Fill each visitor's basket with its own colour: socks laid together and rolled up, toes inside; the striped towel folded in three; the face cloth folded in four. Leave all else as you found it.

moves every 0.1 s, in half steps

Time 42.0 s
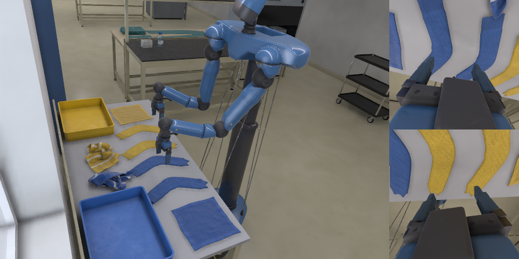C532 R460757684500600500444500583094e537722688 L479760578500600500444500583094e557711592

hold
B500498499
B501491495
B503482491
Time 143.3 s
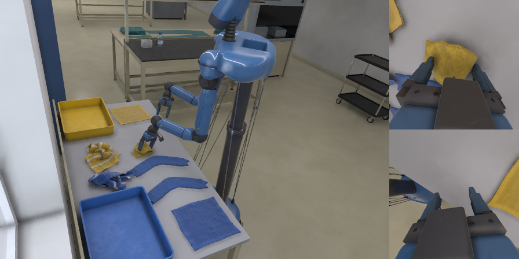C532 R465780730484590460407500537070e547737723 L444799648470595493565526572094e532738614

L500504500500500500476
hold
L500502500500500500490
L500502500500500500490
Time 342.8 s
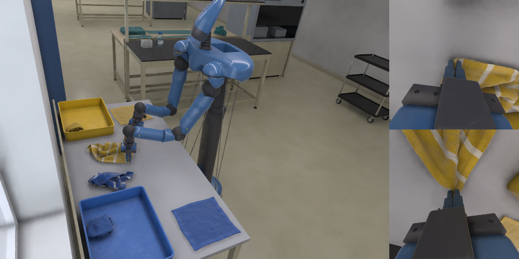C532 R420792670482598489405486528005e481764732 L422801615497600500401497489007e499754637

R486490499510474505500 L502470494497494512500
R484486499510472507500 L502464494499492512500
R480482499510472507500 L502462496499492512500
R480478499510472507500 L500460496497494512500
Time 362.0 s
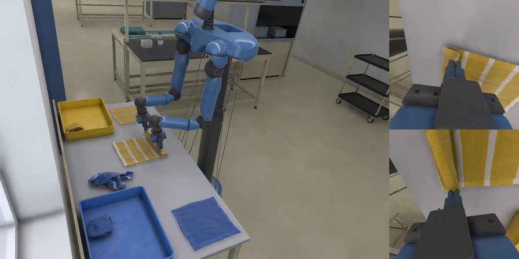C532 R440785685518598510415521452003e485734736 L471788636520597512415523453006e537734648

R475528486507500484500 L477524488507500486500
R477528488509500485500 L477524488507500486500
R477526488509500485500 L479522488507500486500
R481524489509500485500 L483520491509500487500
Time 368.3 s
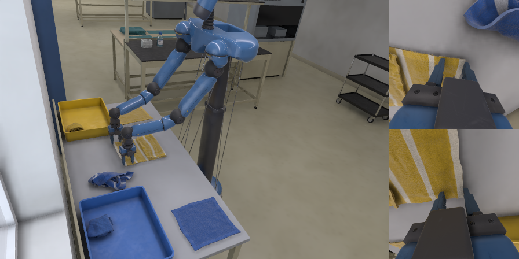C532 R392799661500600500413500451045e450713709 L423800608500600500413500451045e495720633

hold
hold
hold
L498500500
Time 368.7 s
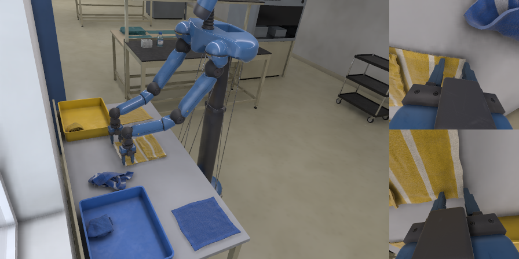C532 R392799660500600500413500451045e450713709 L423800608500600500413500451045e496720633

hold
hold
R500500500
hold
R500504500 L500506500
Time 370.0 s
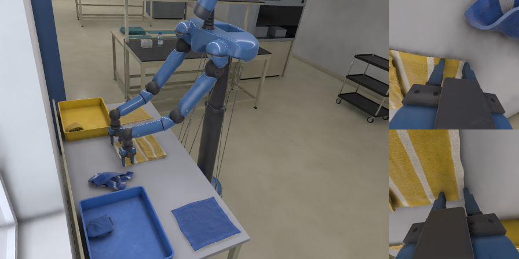C532 R392802661500600500413500451045e448711707 L422803608500600500413500451045e494719632

L502504500
L502504500500500500504
hold
hold
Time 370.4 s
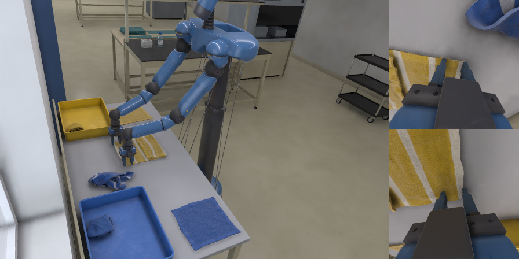C532 R392802661500600500413500451039e448712707 L423802608500600500413500451038e494719633

R500504500500500500493 L500504500500500500494
R502504500 L502504502
R504502502500500500493 L504506502500500500490
R506502502 L506506502500500500490
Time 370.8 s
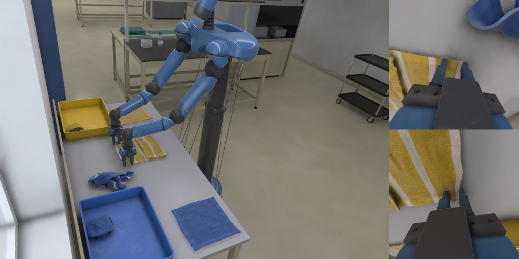C532 R393802661500600500413500451025e449712708 L423803608500600500413500451030e495719633

R506504502500500500494 L506504504500500500490
R506504502 L506504504500500500490
R506502502500500500493 L508506503500500498490
R506504504 L508506503500500498490
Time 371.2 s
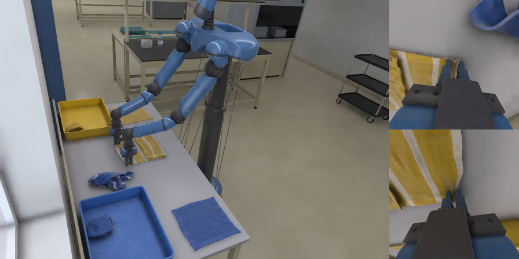C532 R394802661500600500413499451013e451714709 L424802608500600500413500451019e496720633

R506504504500500500495 L506504502500500500490
L506504502
R506504502 L506506502500500500495
R506504502 L506506502500500500495
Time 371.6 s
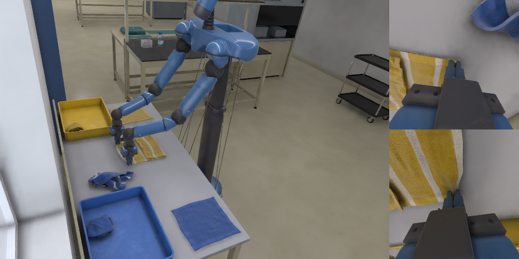C532 R395802662499600500413499451007e452715710 L424802609500600500413500451005e497721634

R506502504 L508504505
R506504504
R506504502 L506506502
L506506502
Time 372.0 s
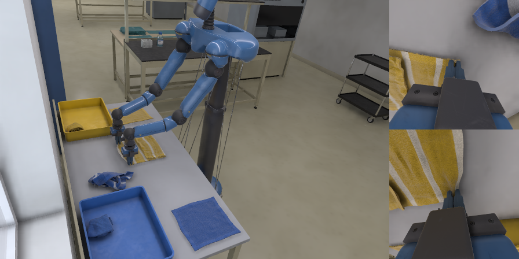C532 R395802662499600500413499451007e453716711 L425802609499600500413499451005e498722634

hold
hold
hold
R502498500500500502500 L502498502500500500500
R502490500498500504500 L504492502498500504500
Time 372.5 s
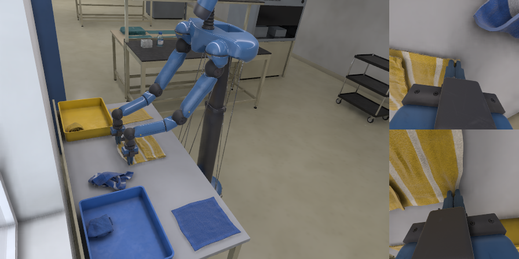C532 R395802662499600499413499451007e454717711 L425802609499600500413499451005e499722634

R506480502495500508500 L506482504495500508500
R510470503493500512500 L510472507493500512500
R516464507493500514500 L513464509493500514500
R519460509491500515500 L517460511491500515500
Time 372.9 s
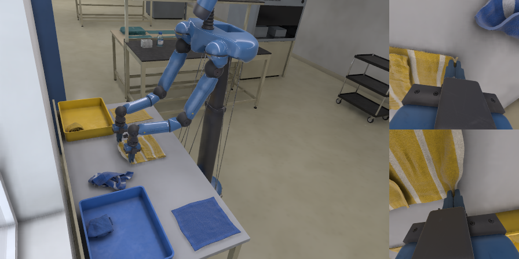C532 R397796663491599495413490451006e462723717 L427797611491600496413490451004e508727638

R525460514491500517500 L523458514491500517500
R531460516491500517500 L531458516491500517500
R533464518491500517495 L533464518491500517500
R535468521491500517500 L535470519491500517500
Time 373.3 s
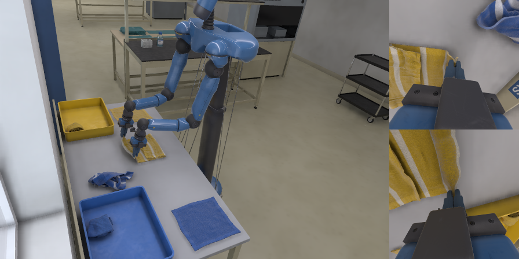C532 R404788666478597488415475453006e475730728 L433788614479597488415476453004e523732644

R537472521491500517500 L539472521489500517500
R539474521491500517500 L538474523489500517500
R540478523491500517500 L540478523491500517500
R542482523489500517500 L540482523491500517500
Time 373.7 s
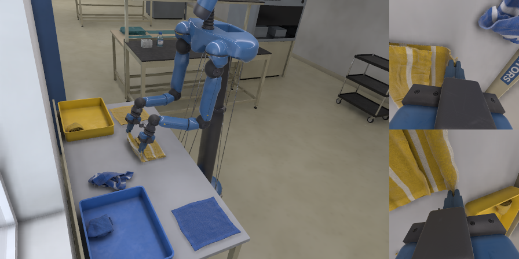C532 R412782671466592481420461455004e488734739 L442782619466592481419461455004e539735649

R542490523489500519500 L542490523491500519500
R540498523491500519500 L542498523491500519500
R542506523491500519500 L542506523489500519500
R542512523489500519500 L542512523489500519500
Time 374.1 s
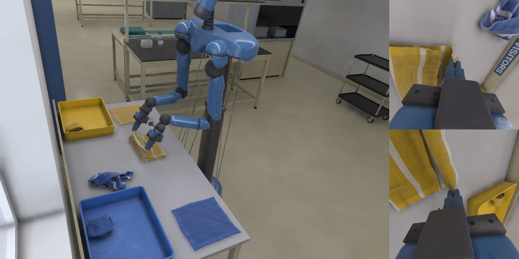C532 R421781676453585474426447459004e500734752 L451781624454585474426447459004e557733652

R540518523489500519500 L542518523491500519500
R538520523489500519500 L539520521491500519500
R535522519489500517500 L535520519489500517500
R531522516491500517500 L531520516491500517500
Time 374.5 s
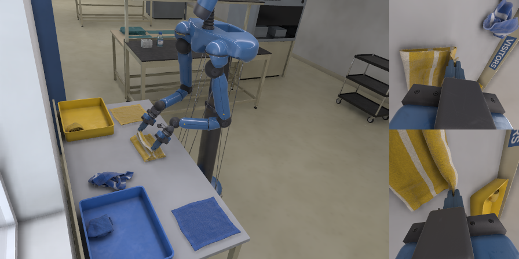C532 R430785681442575468434434464004e508731766 L460785629443575468434434463004e572729650

R525524516491500517500 L527524514491500517500
R523526514491500515500 L523526512491500515500
R521526512491500515500 L519524511491500515500
R517522509491500515500 L517524509493500516500
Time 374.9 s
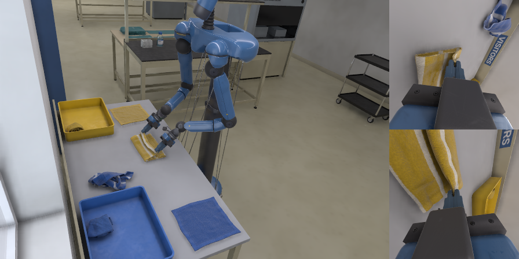C532 R435791684434565463443424469004e509729774 L465791632434565463443424468004e579727645

R514520507493500514500 L514520507493500514500
R510516505495500510500 L512516505495500510500
R506512504496500506500 L508512505498500506500
R504508502498500504500 L504508502498500504500
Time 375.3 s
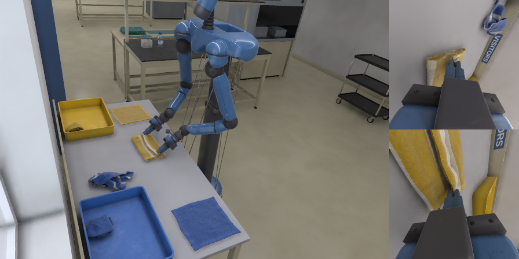C532 R438794685429559460449419471004e507729776 L467794633429559461448419471004e580726641

hold
L500500500500500502500
hold
L500500500
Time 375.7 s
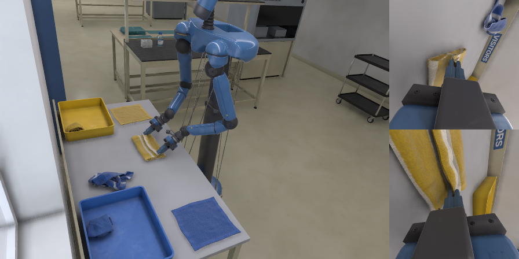C532 R438795685429558460450418472004e507729776 L468795633428558461450418472004e580726641

R500500502
R504500504502500496500 L504500502502500496500
R510502507505500492508 L510500505505500490507
R512502507507500486500 L512502505507500486500
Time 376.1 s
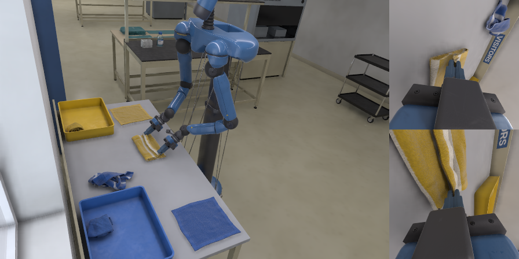C532 R439795686431562462446421470004e507728777 L469795634431562462446422470004e580726641

R514500507509500483510 L512502505509500483510
R510498505507500486507 L508500505507500484507
R506498500505500490516 L504496504505500490509
R502498500505500490500 L502496502505500492500
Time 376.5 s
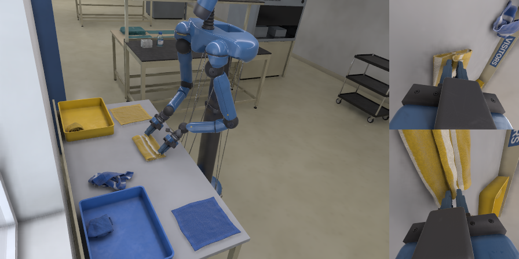C532 R441795687438570465439429466014e508728777 L470795635438570465439429466014e581726642

R502496502507500490510 L504496500507500490510
R506498504509500487500 L506498502509500485500
R510500505511500481515 L510500505509500481509
R512502507512500477500 L512502507512500479500
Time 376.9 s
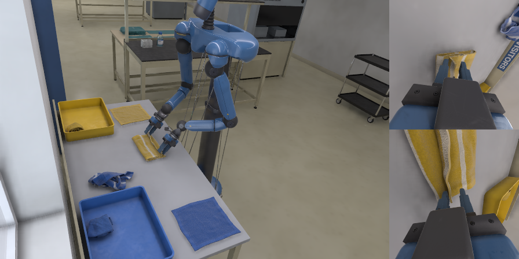C532 R442795688445578470432437462028e509729775 L472795635445578470432437462028e580726645

R516500507512500477503 L515500509514500477503
R519500509512500477500 L519500513514500477500
R525500514512500479503 L523500516512500479500
R533500518512500479500 L531500518512500479500
